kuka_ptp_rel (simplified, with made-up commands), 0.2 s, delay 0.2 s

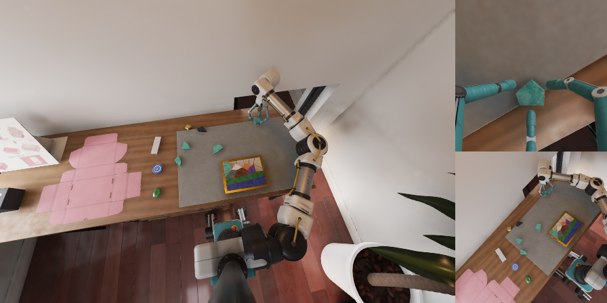R joints 102 38 -81 70 91 -102 5, 728 -307 900, -5 3 -100, 88 47 -3, 54, tips 0 -34 199, 29 17 199, -29 17 199. Torso joints 227. Base. Camera 178 -17 1725, 39 -6 -92, -17 -99 0

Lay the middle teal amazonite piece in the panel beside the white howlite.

PTP_REL {A1 0.00, A2 0.07, A3 -0.01, A4 0.13, A5 -0.09, A6 0.04, A7 -0.03}
GRIP(49.4)
SET_thumb({thumb_x 0.0, thumb_y -3.3, thumb_z 1.0})
SET_index({index_x 5.2, index_y 2.7, index_z 1.0})
SET_middle({middle_x -4.6, middle_y 2.9, middle_z 1.4})
